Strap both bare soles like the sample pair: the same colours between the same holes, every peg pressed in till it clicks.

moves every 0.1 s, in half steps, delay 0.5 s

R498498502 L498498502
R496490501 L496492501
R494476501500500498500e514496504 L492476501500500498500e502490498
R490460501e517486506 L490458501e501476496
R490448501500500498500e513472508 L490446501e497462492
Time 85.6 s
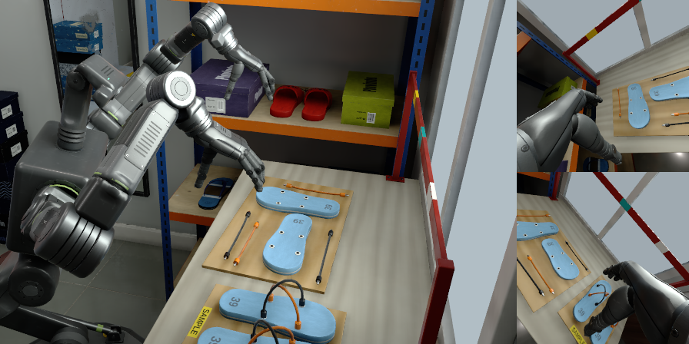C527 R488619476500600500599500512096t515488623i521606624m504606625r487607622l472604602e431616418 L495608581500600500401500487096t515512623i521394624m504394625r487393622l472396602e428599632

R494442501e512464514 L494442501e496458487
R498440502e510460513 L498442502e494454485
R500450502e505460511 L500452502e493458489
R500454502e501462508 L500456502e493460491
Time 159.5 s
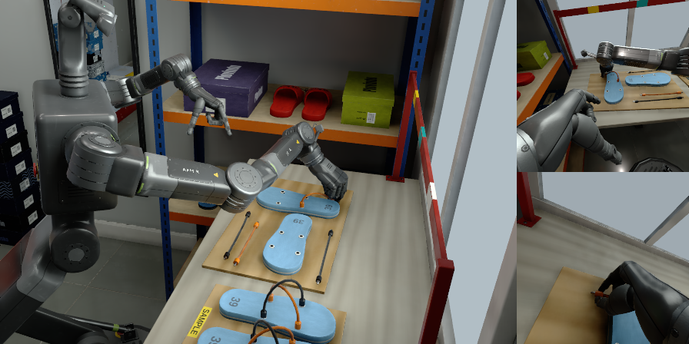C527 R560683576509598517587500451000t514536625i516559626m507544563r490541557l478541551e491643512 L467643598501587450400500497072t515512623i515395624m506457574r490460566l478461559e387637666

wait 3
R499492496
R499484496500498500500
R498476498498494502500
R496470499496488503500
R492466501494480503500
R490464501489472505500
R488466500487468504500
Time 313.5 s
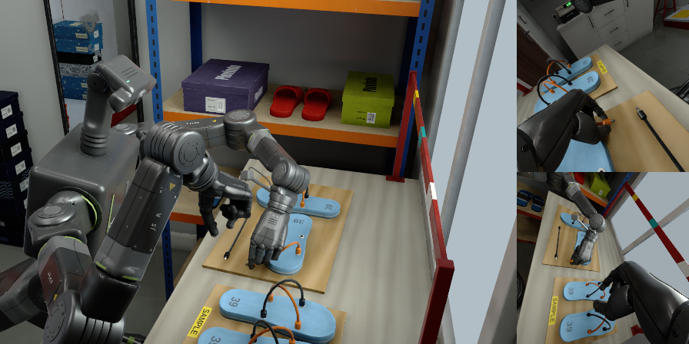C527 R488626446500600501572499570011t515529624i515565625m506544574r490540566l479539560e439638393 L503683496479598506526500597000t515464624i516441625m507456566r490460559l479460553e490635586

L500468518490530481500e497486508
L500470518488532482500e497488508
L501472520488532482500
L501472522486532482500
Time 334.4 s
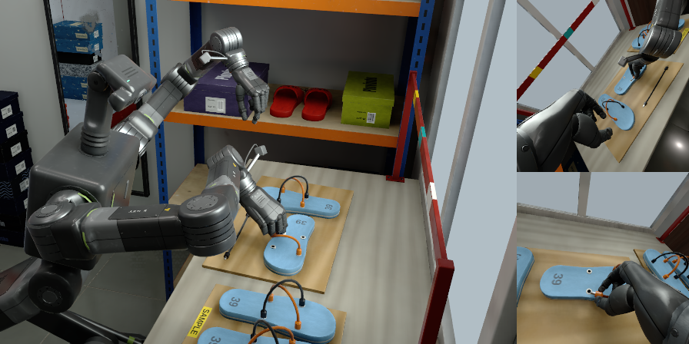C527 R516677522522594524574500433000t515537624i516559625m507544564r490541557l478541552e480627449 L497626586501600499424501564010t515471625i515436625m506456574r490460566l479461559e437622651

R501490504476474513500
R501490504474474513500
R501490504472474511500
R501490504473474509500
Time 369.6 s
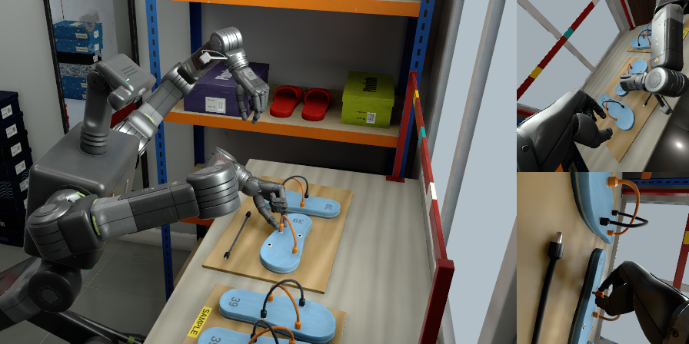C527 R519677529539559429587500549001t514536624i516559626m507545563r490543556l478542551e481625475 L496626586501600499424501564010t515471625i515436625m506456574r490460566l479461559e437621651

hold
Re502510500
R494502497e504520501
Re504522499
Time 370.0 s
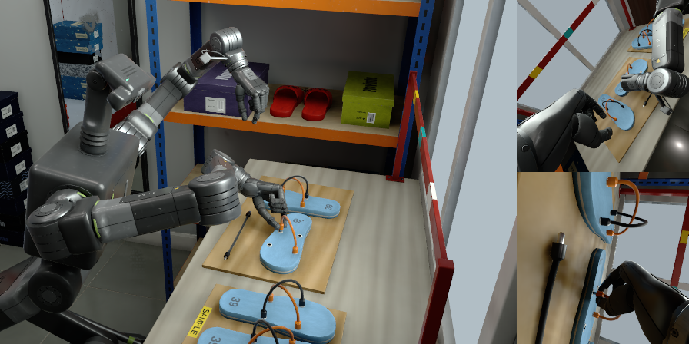C527 R519678529541559430587497549000t513538624i517560626m507545563r490543556l478542551e481628474 L497626586501600499424501564010t515471625i515436625m506456574r490460566l479461559e437621651

R494504497
hold
hold
Rt506517494i501478491
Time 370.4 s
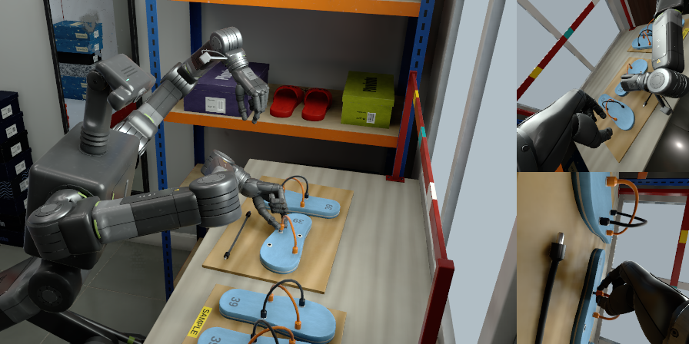C527 R519678529541559430587497549000t514539624i518560626m507545563r490543556l478542551e482629474 L496626586501600499424501564010t515471625i515436625m506456574r490460566l479461559e437621651

hold
hold
hold
hold
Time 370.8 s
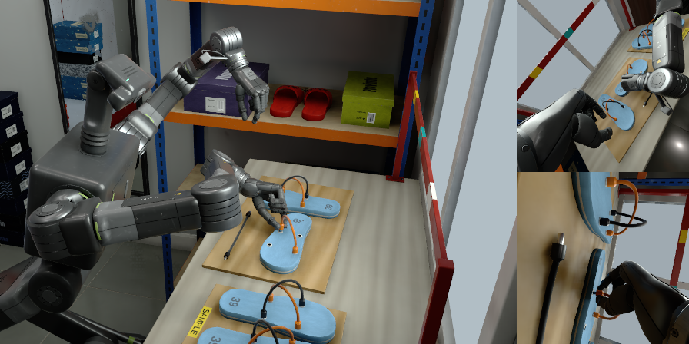C527 R518678529541559430587497549000t514539624i518560626m507545563r490543556l478542551e482631474 L497626586501600499424501564010t515471625i515436625m506456574r490460566l479461559e437621651

Rt505520492i504478490e502516500
R496504498i504477490
Re504526499
R496506498
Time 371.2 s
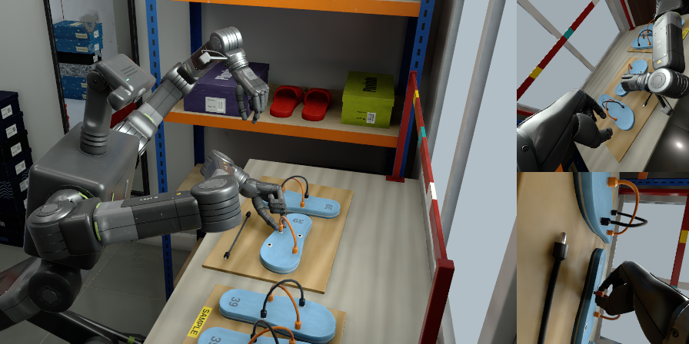C527 R518678529541559430587497549000t515538624i515559626m507545563r490543556l478542551e482632474 L496626586501600499424501564010t515471625i515436625m506456574r490460566l479461559e437621651

hold
Rt506519492i496476489
hold
Rt508519492i497477489
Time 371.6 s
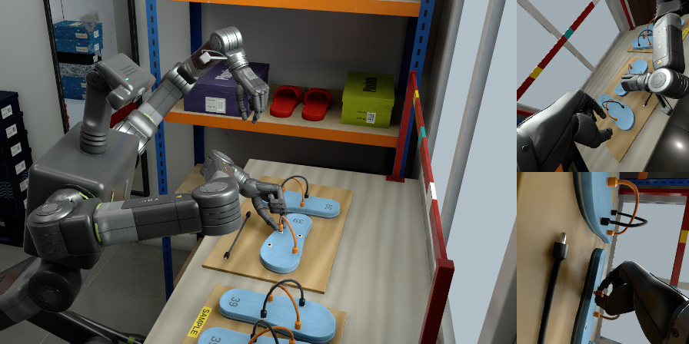C527 R518678529541559430587497549000t516538624i520559626m507545563r490543556l478542551e482633473 L496626586501600499424501564010t515471625i515436625m506456574r490460566l479461559e437621651

R497502496t510520492i499478490
hold
hold
Ri503480492
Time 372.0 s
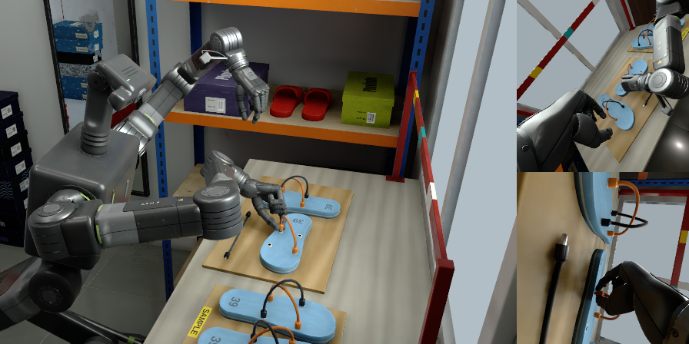C527 R518678529541559430587497549000t514538624i522558626m507545563r490543556l478542551e483636473 L497626586501600499424501564010t515471625i515436625m506456574r490460566l479461559e437621651

Rt503518493i503481492
Rt501509497i500491497
Rt499500500i498500500
Rt500499500i500501500
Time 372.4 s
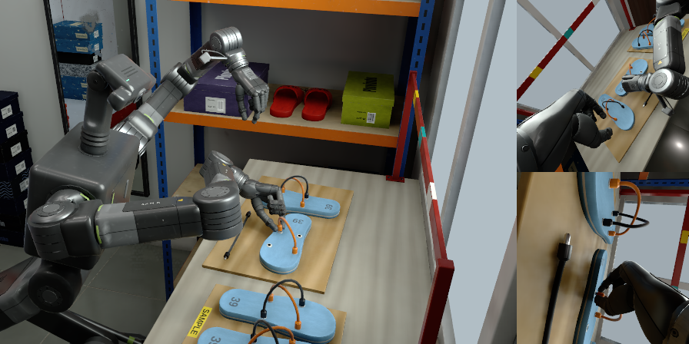C527 R518679529541559430587497549000t519538624i516557625m507545563r490543556l478542551e483636473 L496626586501600499424501564010t515471625i515436625m506456574r490460566l479461559e437621651

Rt500498500i500501500
Rt501498500i500501500
Rt501496500i500503499
Rt501495500i500504499
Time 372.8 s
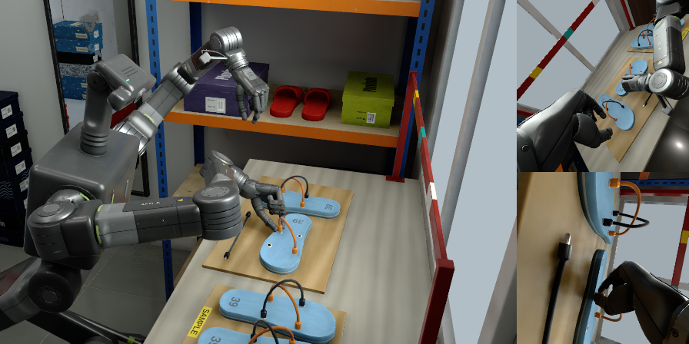C527 R518679529541559430587497549000t519538624i516558625m507545563r490543556l478542551e483636473 L496626586501600499424501564010t515471625i515436625m506456574r490460566l479461559e437621651

Rt501495500
Rt501495500i499500500
Ri500499500
R500490498t501497501
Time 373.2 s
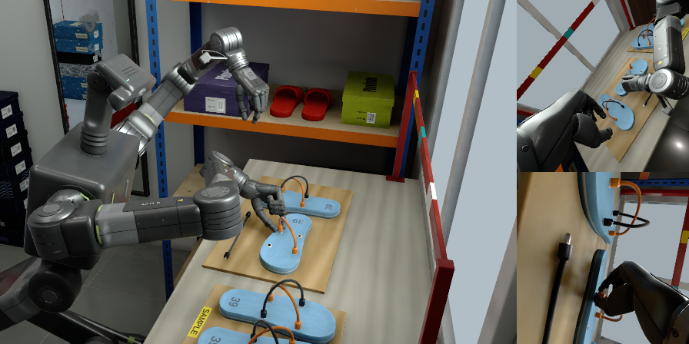C527 R518679529541559430587497549001t519536624i516560626m507545563r490543556l478542551e483636473 L497626586501600499424501564010t515471625i515436625m506456574r490460566l479461559e437621651

R502480496498500502500
R505474495t500499501m500500502r500499502l500499501
R503476494500500502500t497500500i499500500m500498504r500498503l501498503
R502484496500500502500m500499507r500497504l501498506
R500490498t497500500i499501501m500500504r500497504l500499504
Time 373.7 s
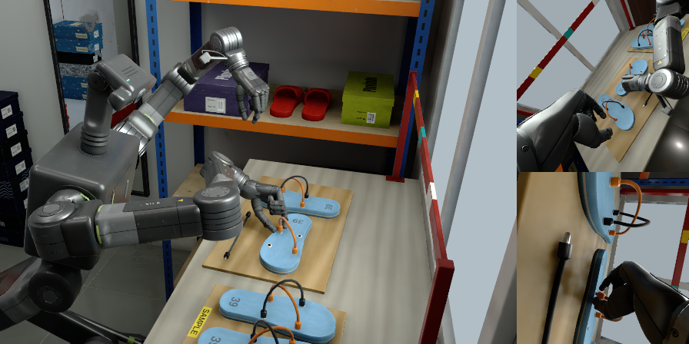C527 R518679528541559430587497549007t518532623i516563625m507545563r490543556l478542551e483636473 L497626586501600499424501564010t515471625i515436625m506456574r490460566l479461559e437621651

Rm500500502r500498504l500500502
Rm499500505r500500505l501499504
Rt499505500i501494500l501499503
Ri501493500
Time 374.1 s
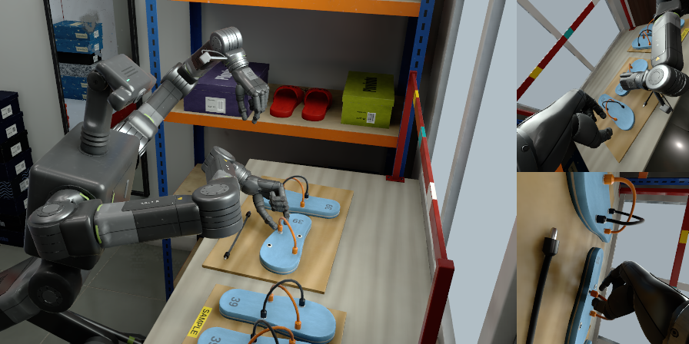C527 R519675528540559429587499549008t518530624i516563625m507544565r490542558l478541552e483634472 L497626586501600499424501564010t515471625i515436625m506456574r490460566l479461559e437621651

Rt500505500i501493500
Rt500505500i501493500
Rt500505500i501493500
Rt500505500i501493499
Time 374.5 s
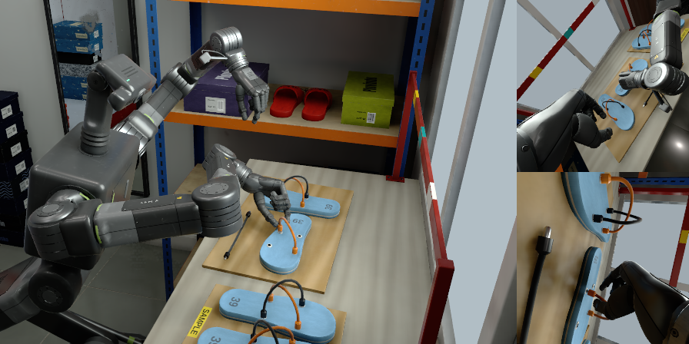C527 R519674528540558429587500549009t516530624i515564626m506543570r490539564l478539557e483633472 L497626586501600499424501564010t515471625i515436625m506456574r490460566l479461559e437621651

R498500498t500506500i501492498
R499502496500500502500i500496499
Rt501508497i501491497
Rt501512496i502486496m501500497r500501498l500501498
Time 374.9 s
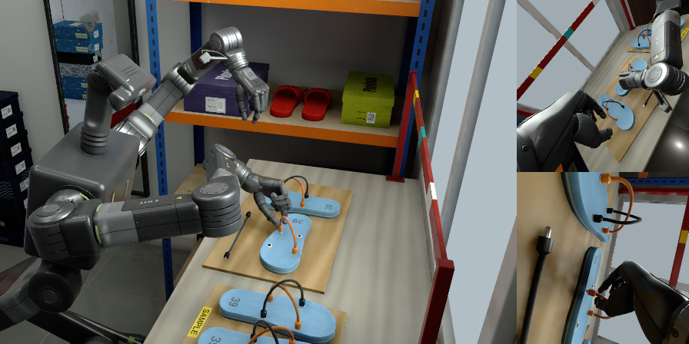C527 R519674528540558429587500549000t515535625i516556626m506543574r490540566l479539559e483633472 L496626586501600499424501564010t515471625i515436625m506456574r490460566l479461559e437621651

Rt502515495i503483494r500500497l501500497
R498500498m500500497r500500497l501500497
Rm500500497r500500497l501501498
Rm500500497r500500497l501500498
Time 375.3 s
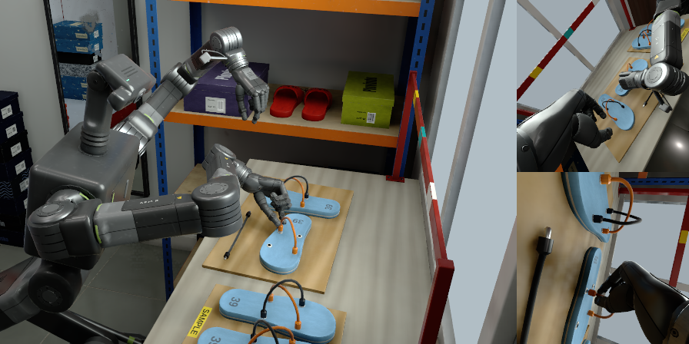C527 R519674528540558429587500549000t514537626i516554626m506543574r490540566l479539559e483633472 L496626586501600499424501564010t515471625i515436625m506456574r490460566l479461559e437621651

Rm500500497r500500497l500500498
Rt502517494i503483494m500500497r500500497l500500498
R496502499t502518493i503482493m500500497r500501497l500500498
R496504501t501519493m500500497l500501498
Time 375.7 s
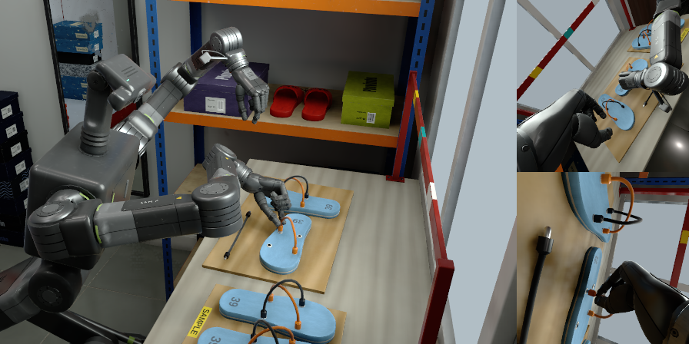C527 R519674528539559429587500549000t515537625i516553626m506544571r490540563l479539557e483633472 L497626586501600499424501564010t515471625i515436625m506456574r490460566l479461559e437621651

R496506501t500515495i500486495m500501498
R496508499t500512496i500489496m500501500r499502500
Rm500500502r499501501l500500501
Rt501514496i502488496
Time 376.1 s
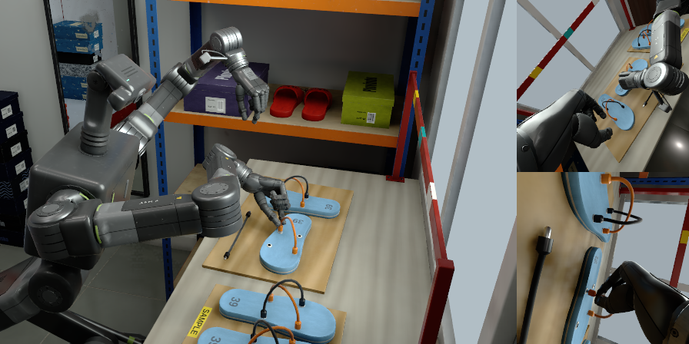C527 R519674528539559429587500549000t515537625i517552626m506544567r490540559l479540554e483633472 L497626586501600499424501564010t515471625i515436625m506456574r490460566l479461559e437621651

Ri502487495
Rt502516495i503486495
Rt501513496i502488496m500500499
Rt501511497i502489496m500500501
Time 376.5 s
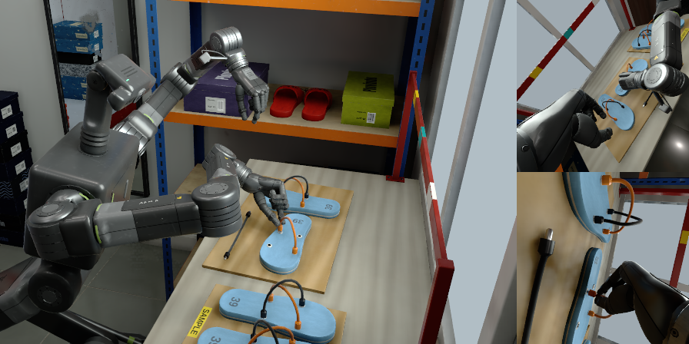C527 R519674528539558429587500548000t515536625i516552626m506544564r490541557l479541552e483634473 L496626586501600499424501564010t515471625i515436625m506456574r490460566l479461559e437621651

Rr500500501l501500501
hold
Ri501489496m500500501r500500501
R496508499500500500500m500500502r500499502l500499502
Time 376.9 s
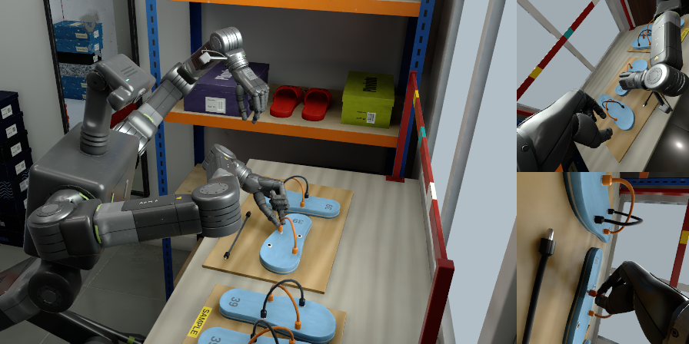C527 R519674528539558429587500549000t515537625i517553626m506544566r490542559l478541553e483634473 L496626586501600499424501564010t515471625i515436625m506456574r490460566l479461559e437621651

R496512499502500498500m500500502
R496514499502500496500m500500502r500500502
R496516499t503512497r500500501l501500501
R496516499502500498500t503512497m500500501
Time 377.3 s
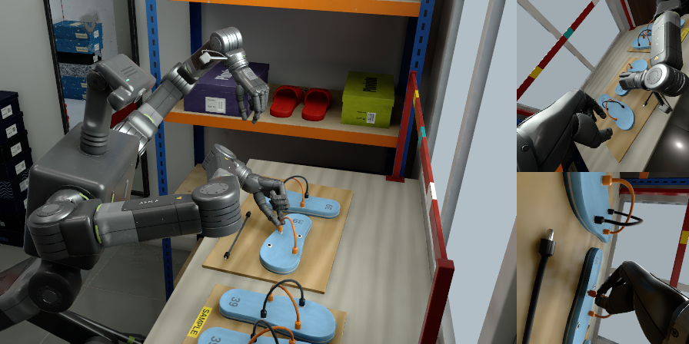C527 R519674528539558429587500549000t514536625i517552626m506544567r490542559l479541554e483634473 L496626586501600499424501564010t515471625i515436625m506456574r490460566l479461559e437621651

R496518498
R495518495502500500500t504512497
R495518495
R495518495502500500500
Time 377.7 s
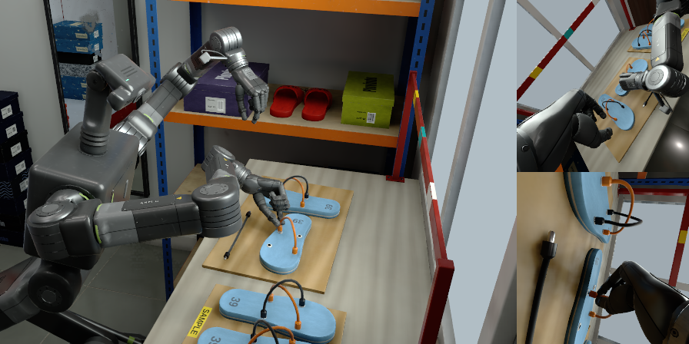C527 R519675529541558430588498548000t513536625i517551625m506544569r490541561l478539556e483634473 L496626586501600499424501564010t515471625i515436625m506456574r490460566l479461559e437621651

R497514496t506512497
hold
Rr500500501
hold
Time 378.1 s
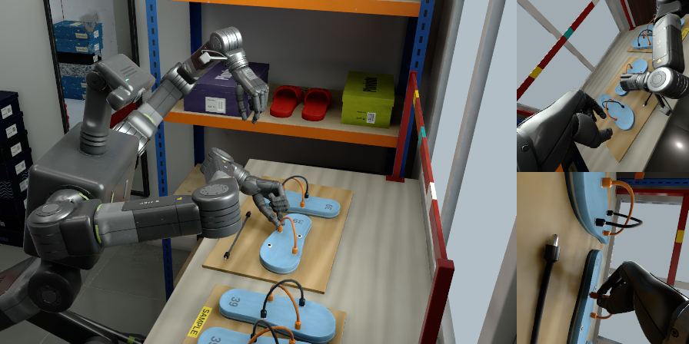C527 R518676529542558430587495548000t510537625i517551625m506544570r490541562l479540556e483635473 L496626586501600499424501564010t515471625i515436625m506456574r490460566l479461559e437621651

hold
Li500498500
Lt499507501i499490502
Lt500521502i499476502
